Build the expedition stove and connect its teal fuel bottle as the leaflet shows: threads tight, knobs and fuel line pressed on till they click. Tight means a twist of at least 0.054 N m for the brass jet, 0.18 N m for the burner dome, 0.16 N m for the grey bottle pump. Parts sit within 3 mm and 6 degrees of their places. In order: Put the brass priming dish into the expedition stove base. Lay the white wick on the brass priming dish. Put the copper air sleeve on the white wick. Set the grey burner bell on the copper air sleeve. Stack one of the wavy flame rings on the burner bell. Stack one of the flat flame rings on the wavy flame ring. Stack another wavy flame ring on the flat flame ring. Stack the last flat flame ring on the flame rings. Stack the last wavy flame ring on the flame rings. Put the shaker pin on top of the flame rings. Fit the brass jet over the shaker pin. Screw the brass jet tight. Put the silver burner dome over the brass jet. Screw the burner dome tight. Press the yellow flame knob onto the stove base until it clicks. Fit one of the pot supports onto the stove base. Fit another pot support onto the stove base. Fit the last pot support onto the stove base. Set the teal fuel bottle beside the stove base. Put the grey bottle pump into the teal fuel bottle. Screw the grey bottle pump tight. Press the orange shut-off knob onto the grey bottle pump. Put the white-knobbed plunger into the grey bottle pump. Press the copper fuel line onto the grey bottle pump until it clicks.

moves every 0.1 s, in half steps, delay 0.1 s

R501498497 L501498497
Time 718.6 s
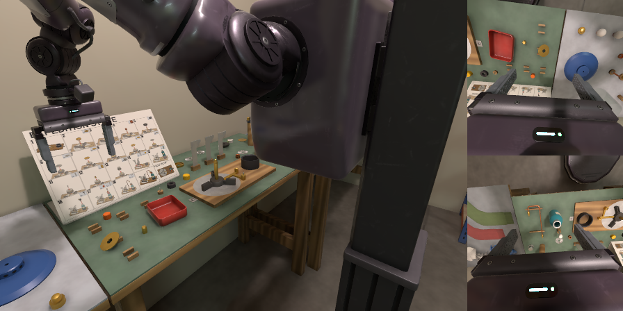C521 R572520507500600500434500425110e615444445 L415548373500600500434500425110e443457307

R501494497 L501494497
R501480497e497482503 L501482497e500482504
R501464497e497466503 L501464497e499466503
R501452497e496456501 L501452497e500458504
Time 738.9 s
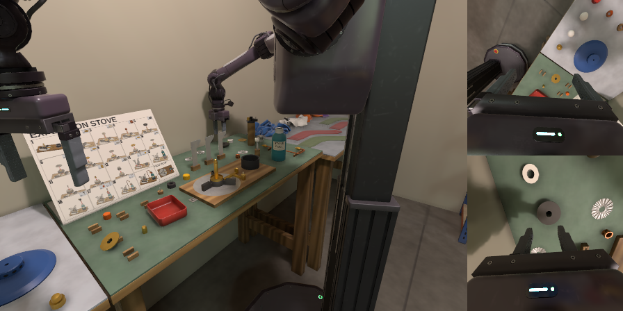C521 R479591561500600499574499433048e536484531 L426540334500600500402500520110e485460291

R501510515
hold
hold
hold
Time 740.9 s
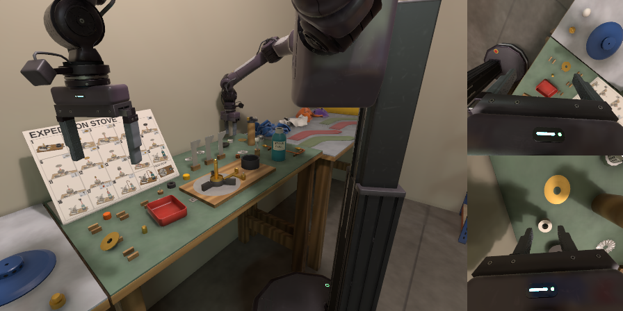C521 R493596583499600499574500433048e546486545 L442538351499600499402500520110e499460307

hold
hold
hold
hold
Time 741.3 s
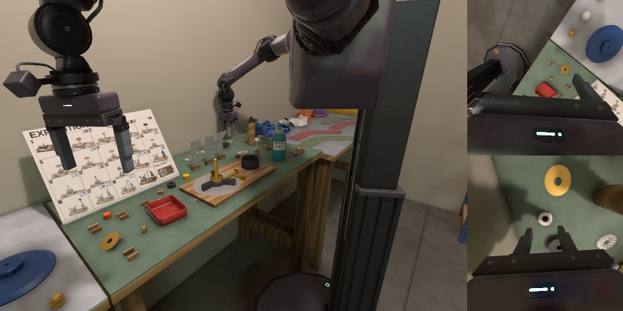C521 R490595579500600500575500433048e545486544 L438541347501600500402501520110e499460306

hold
hold
hold
hold
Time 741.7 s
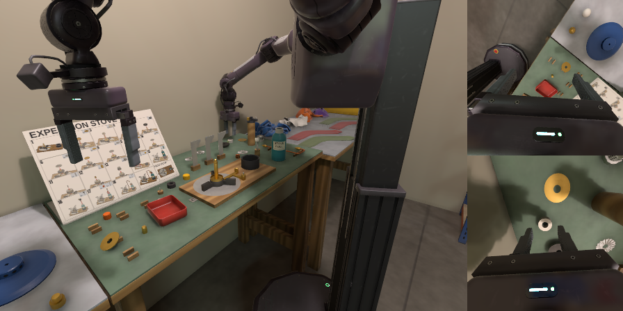C521 R492595582500600500574500433048e545486544 L440540349500600500402500520110e499460307

R503506497
R504516500
R504522499
R501520497
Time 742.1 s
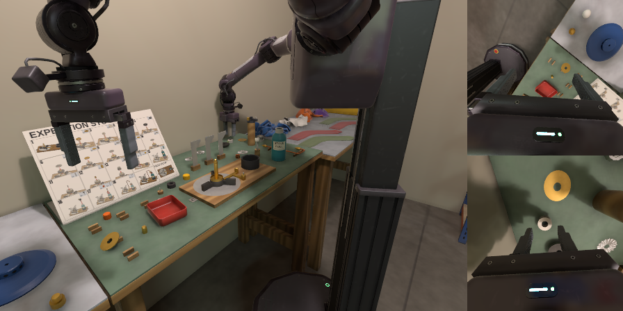C521 R492597581500600500574500433048e544487544 L440540349500600500402500520110e499460306

R501512497
hold
hold
L504498499
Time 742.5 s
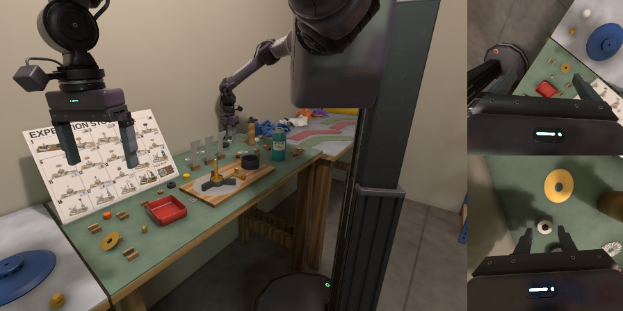C521 R492600581500600500574500433048e543489543 L440540349500600500402500520110e499460307

hold
hold
R502498499
R504496500
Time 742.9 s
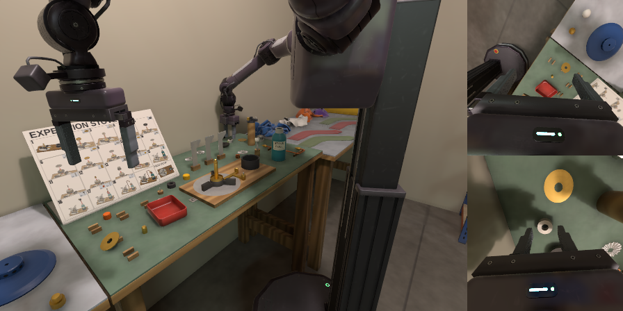C521 R492600581500600500574500433048e543489544 L440540349500600500402500520110e499460307

hold
hold
R501498497
hold
R501504497
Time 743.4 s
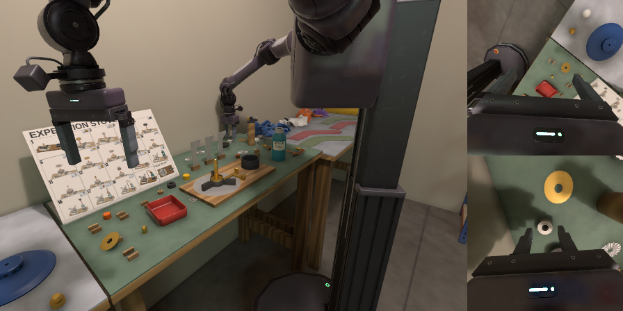C521 R492600581500600500574500433048e543489544 L440540349500600500402500520110e499460307

R501514497
R501518497
R501520497
R501516497
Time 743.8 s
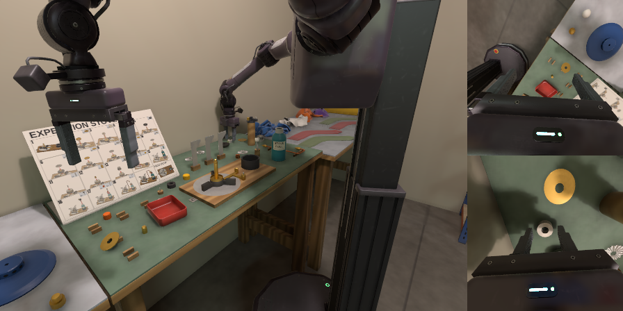C521 R492604581500600500574500433048e542491543 L440540349500600500402500520110e499460307

hold
hold
R502496499500500500460
R502498499500500500460
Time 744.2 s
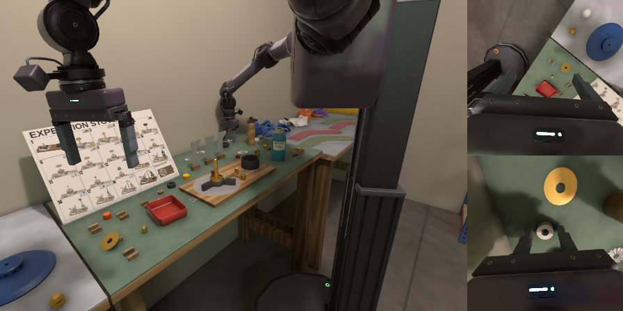C521 R492605581500600500574500433048e541492542 L440540349500600500402500520110e499460307

R501498497502500499460
hold
R503496497500500500467
R504498499
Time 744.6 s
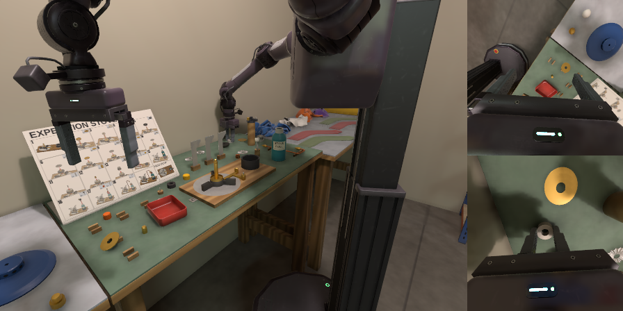C521 R492605581500600500574500433030e541492542 L440540349500600500402500520110e499460307

hold
hold
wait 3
R501484497
R503468492
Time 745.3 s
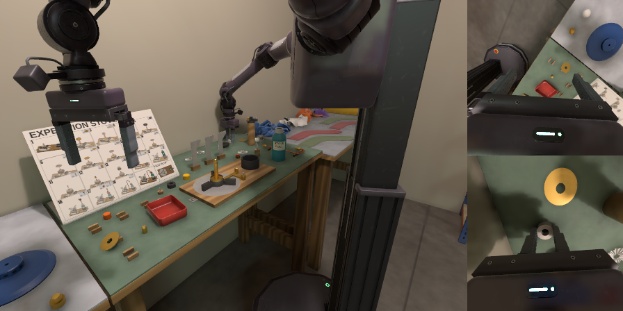C521 R492605581500600500574500433029e541492542 L440540349500600500402500520110e499460307

R508456459
R513450422
R518446406
R516444402
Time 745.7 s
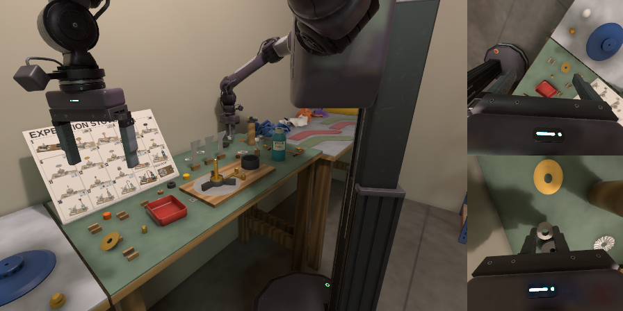C521 R493597573500600500574500433029e550486546 L440540349500600500402500520110e499460307

R512446401
R510448402
R511448404e520486503
R511448404e513488499
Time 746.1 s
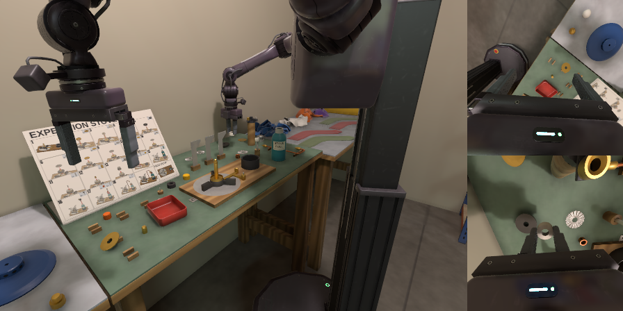C521 R495585551500600501574501433029e562483548 L440540349500600500402500520110e499460307

R508448403e502492499
R507450401e491490499
R502462397e472488500
R498478392e452490497
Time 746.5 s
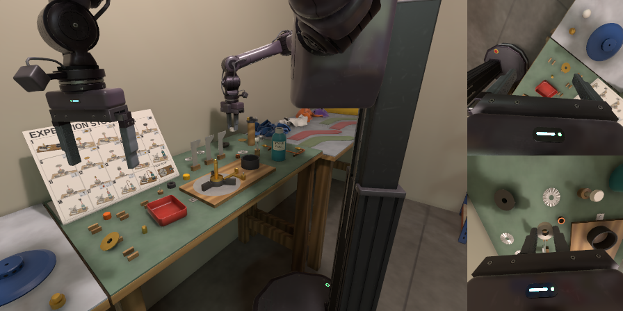C521 R497574530500600501574501433029e564480548 L440540349500600500402500520110e499460307

R495492391e434490491
R491500390e425492488
R487502392e416494481
R484502391e406492472
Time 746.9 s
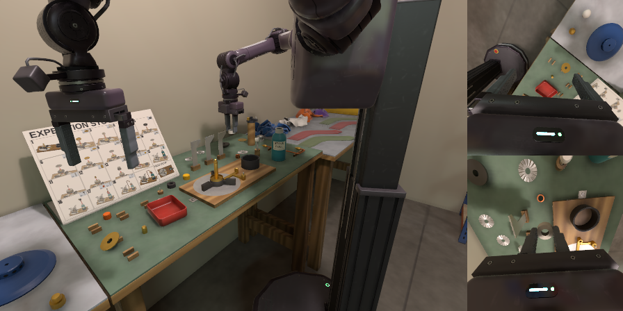C521 R495571506500600501574500433029e551478546 L440540349500600500402500520110e499460307

R482502391
R480502390
R479504393e399492438
R475502394e405484429
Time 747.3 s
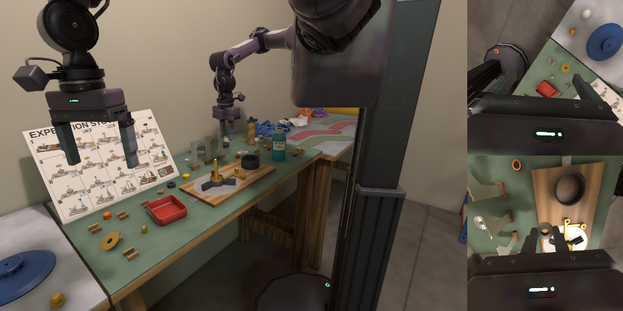C521 R491572481500600501574500433029e530478538 L440540349500600500402500520110e499460307

R473500395e413490424
R474500398e423500420
R475502407e436508422
R477504423e453510437
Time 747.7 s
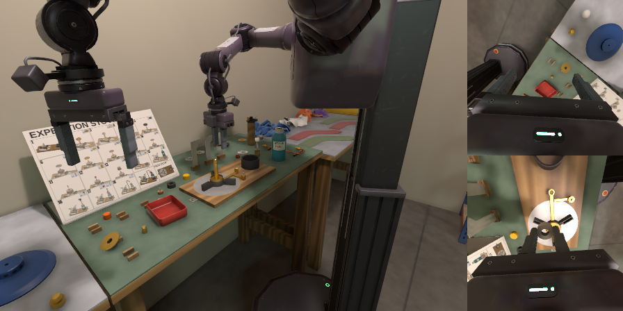C521 R484572457501600501574500433029e510476520 L440540348500600500402500520110e499460307

R488512457
R498518488
R504516505
hold
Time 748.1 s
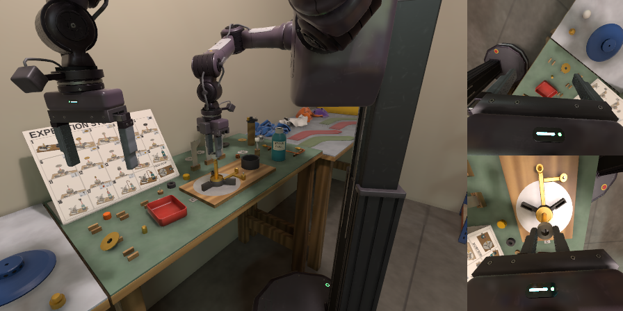C521 R481575446501600501574500433029e503478511 L440540348500600500402500520110e499459307

hold
hold
R502498499
hold
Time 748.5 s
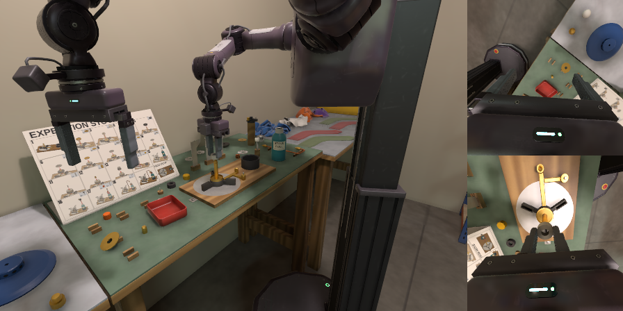C521 R481576447500600500574500433029e503479511 L440540348500600500402500520110e499459306

R503500503
hold
hold
hold
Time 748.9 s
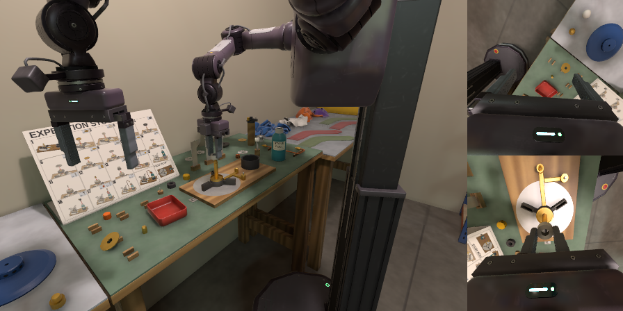C521 R481576447500600500574500433029e503479511 L440540348500600500402500520110e499459306

hold
R501502504
R501508504
R503526503
R503546503
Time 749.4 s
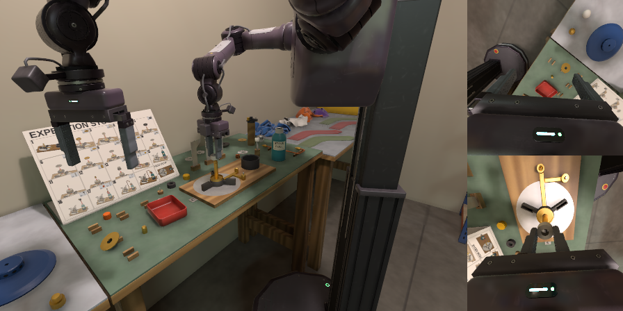C521 R481577447500600500574500433029e503479511 L440540348500600500402500520110e499459306

R503556501
R502560499
R503558501
R501550502
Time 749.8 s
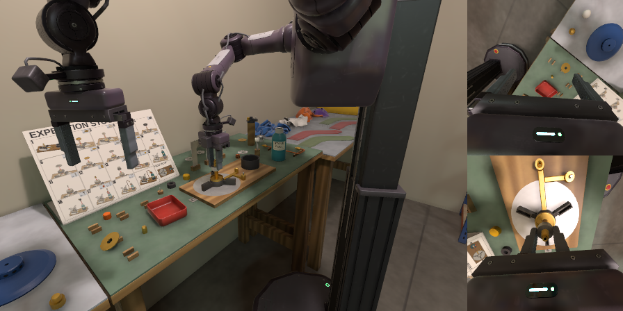C521 R481589447501600501574500433029e502486509 L440540348500600500402500520110e499459307

R503528501
hold
hold
R503498501500500500513
hold
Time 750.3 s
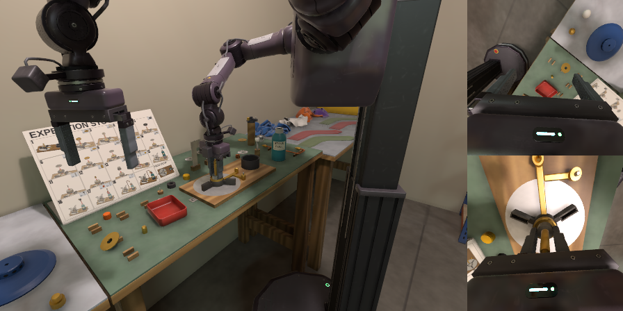C521 R481596447500600500574500433029e502491508 L440540348500600500402500520110e499459306

hold
hold
hold
hold
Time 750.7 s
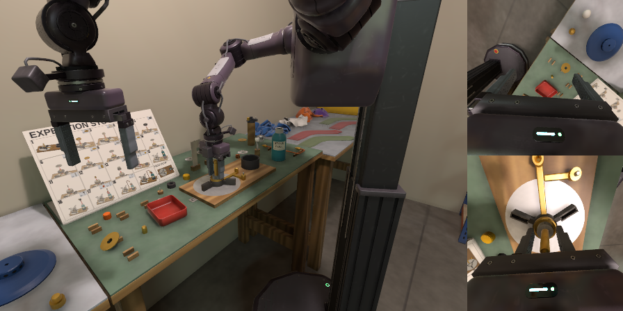C521 R481596447500600500574500433042e502491508 L440540348500600500402500520110e499459306

R503494501e497490499
R503464501
R501432502
R503414501
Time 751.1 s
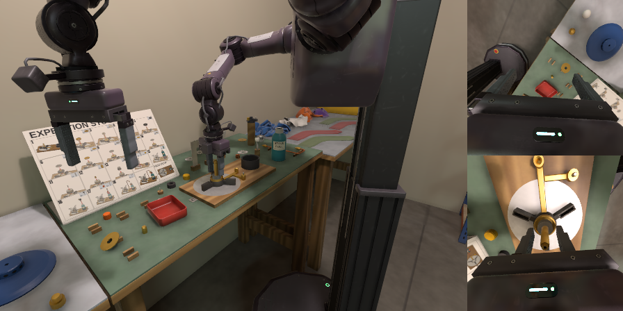C521 R481590447500600500574500433042e502488508 L440540348500600500402500520110e499459306

R505414507500498500500
R513444534500486500500e520458535
R519482561500472500500
R522506575500464500500
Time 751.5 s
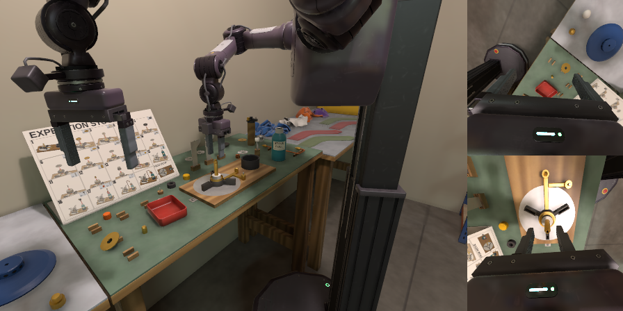C521 R482576452500600500579500439042e505478514 L440540348500600500402500520110e499459306

R522514575500464500495
R524516574500464500500
R523516572500464500500
R523516572500466500500
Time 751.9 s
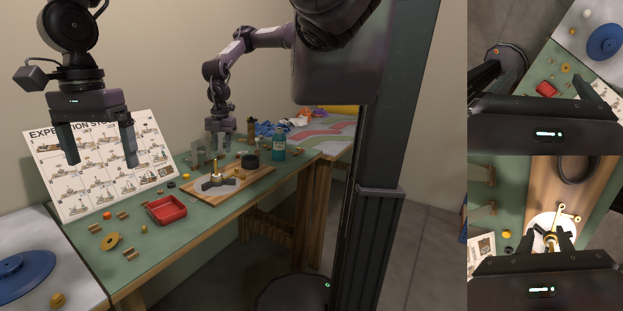C521 R487579468500600500593500464042e515477526 L440540349500600500402500520110e499459307

R521516573500466500500e548496537
R522518575500464500500e550494535
R521520573500464500500e554510535
R523524572501464502500e558522536
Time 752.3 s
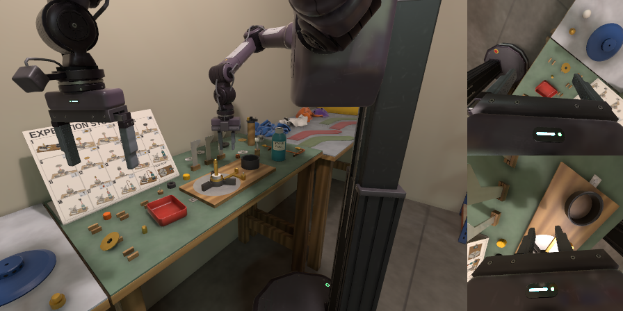C521 R491583484500600500600500490037e527476536 L440540348500600500402500520110e499459306

R524526574501464502500e559518531
R522526575500464500500e557518527
R521530573500464500500e555520520 Le495504504
R523532572500466500500e551516515
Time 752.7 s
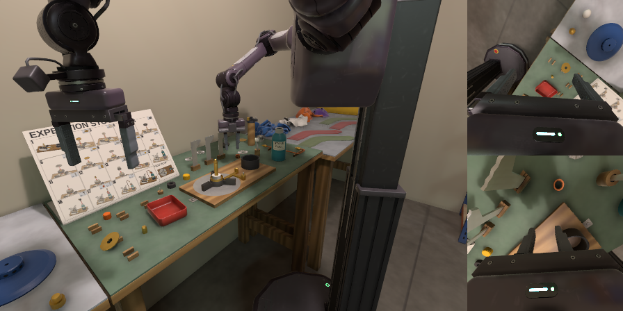C521 R496589501500600500598500518037e541480543 L440540349500600500402500520110e499460306

R522532571502466499500e545518513
R521530567503466501500
R518530559501470502500
R512528536500482500500
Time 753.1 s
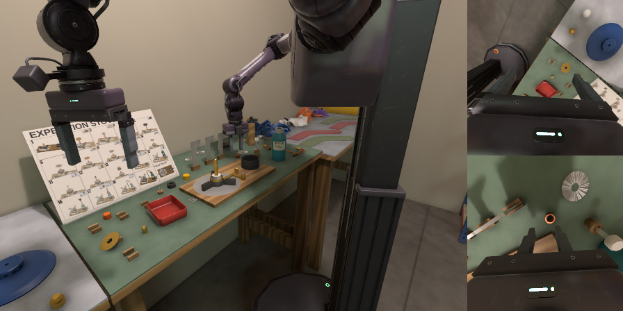C521 R501597516500600500591500543037e552484546 L440540349500600500402500520110e499460306

R504524511
R499512498
R501502497
hold
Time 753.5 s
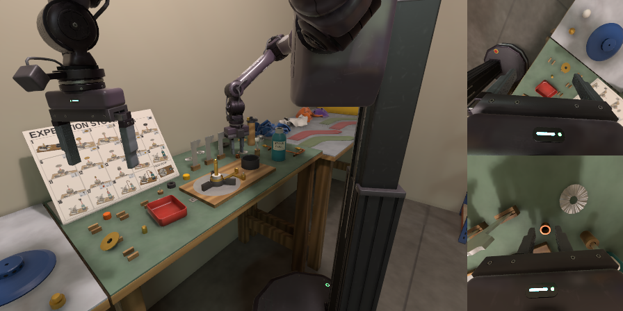C521 R501601519500600500588500547037e553485546 L440540349500600500402500520110e499460307

hold
hold
hold
R501508497
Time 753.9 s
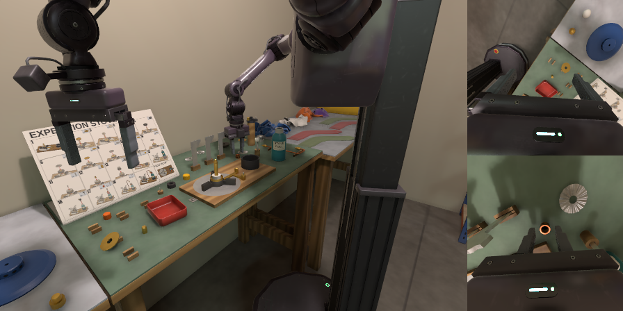C521 R501601519500600500588500547037e553485546 L440540349500600500402500520110e499460306

R502518495
R503522497
R503520501
R503512501
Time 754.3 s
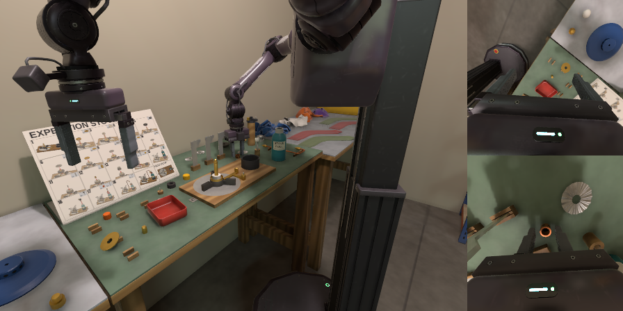C521 R501605519500600500588500547037e551486546 L440540349500600500402500520110e499460307

R502502499
hold
R502498499501500502463
hold
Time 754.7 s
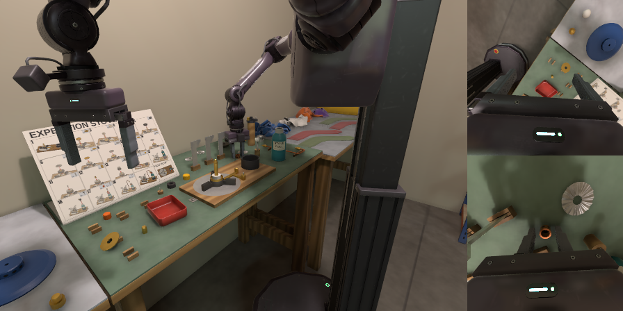C521 R501606519500600500588500547037e551487546 L440540349500600500402500520110e499460306

hold
hold
hold
hold
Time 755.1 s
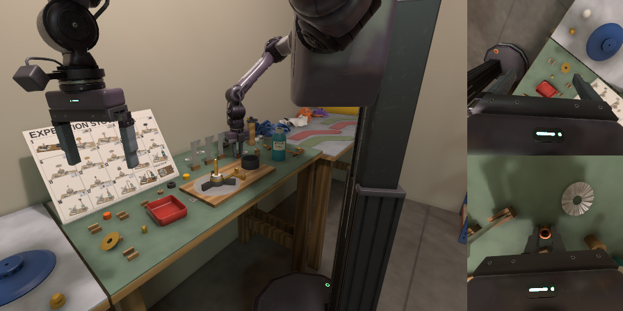C521 R501606519500600500588500547021e551487546 L440540349500600500402500520110e499460306

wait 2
R502486499
R500470494
R490456463
R482450430
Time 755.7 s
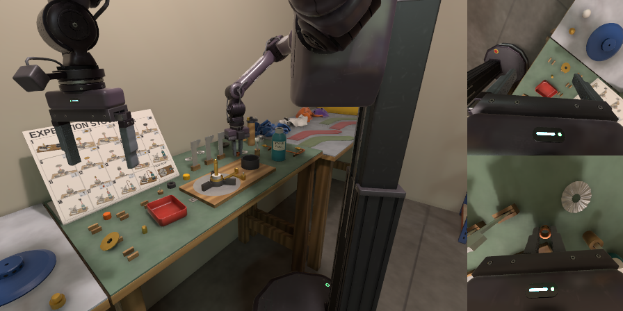C521 R501602517499600500588500547021e552486546 L440540349500600500402500520110e499460307

R477448412
R475448407499500498500
R475450407
R475454407
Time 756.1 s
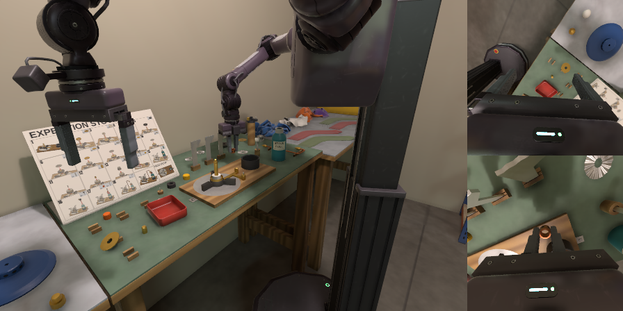C521 R495590498500600500588500547021e543485544 L440540349500600500402500520110e499460307

R477456404e422492463
R477460404e419490456
R477464404e417488446
R476466402
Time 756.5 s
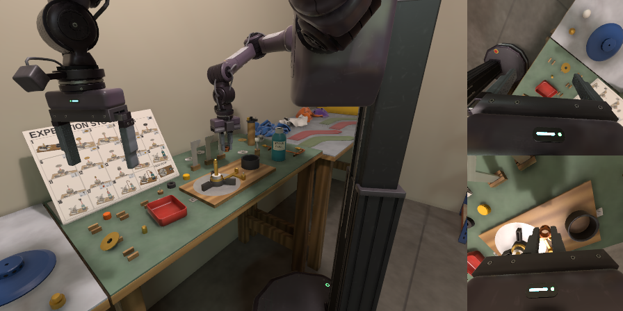C521 R489581477500600500588500547021e527483536 L440540349500600500402500520110e499460306

R473466401e423482431
R475470405e429470424
R477478412e439478425
R482488425e454488434
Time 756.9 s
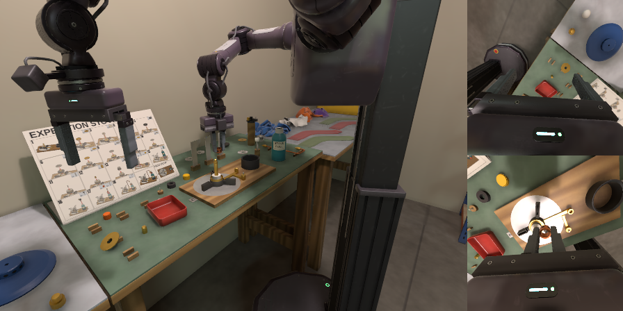C521 R483574455500600501588499547021e509478520 L440540348500600500402500520110e499459306

R491504459e473490457
R498518490e490496485
Re498498494
R504504505 Le494496507
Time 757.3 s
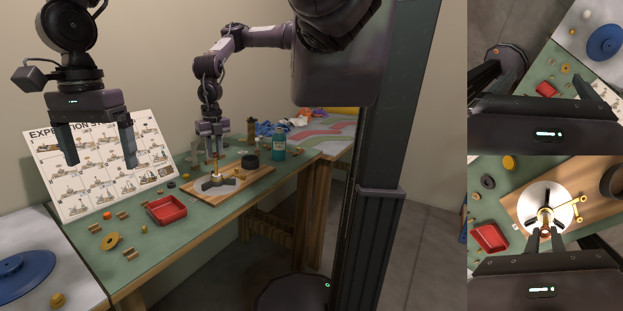C521 R481576447500600500588500547021e503476510 L440540348500600500402500520110e499460306

hold
hold
hold
hold
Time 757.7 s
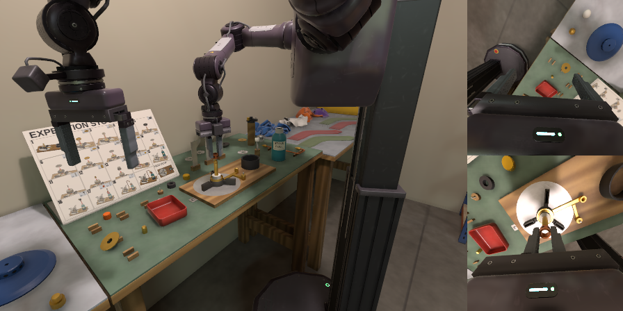C521 R481576447500600500588500547021e503476510 L440540348500600500402500520110e499459307

R501502502
R501510502
R503534501
R503556501
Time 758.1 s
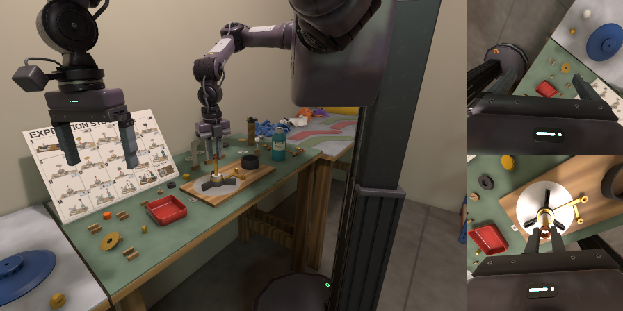C521 R481578447500600500588500547021e502476510 L440540348500600500402500520110e499459307

R500566500
R501564502
R502538499
hold
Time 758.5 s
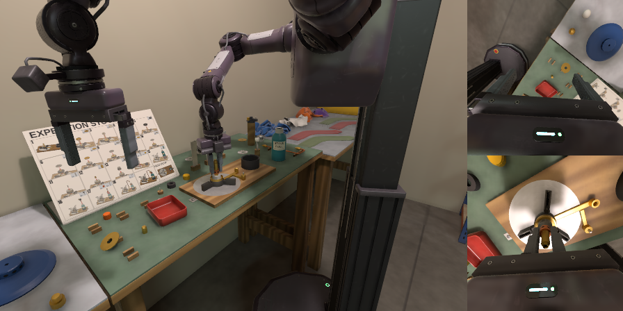C521 R481592447500600500588499547021e501485508 L440540348500600500402500520110e499459307

R501498502
R501498502
R501498502500500500512
hold
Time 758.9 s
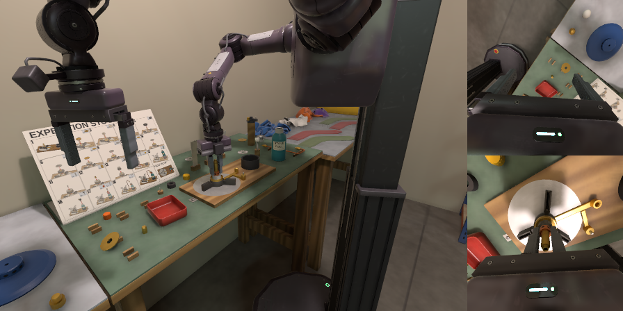C521 R481593447500600500588500547021e501486507 L440540348500600500402500520110e499459307

hold
hold
hold
hold
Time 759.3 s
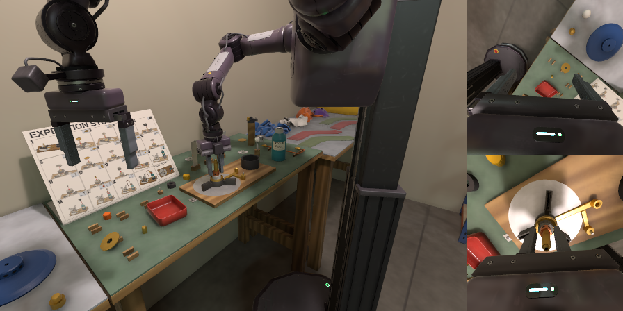C521 R481593447500600500588499547033e501486507 L440540348500600500402500520110e499459307

R504494500
R503470501
R503444501
R504428500
R503426507
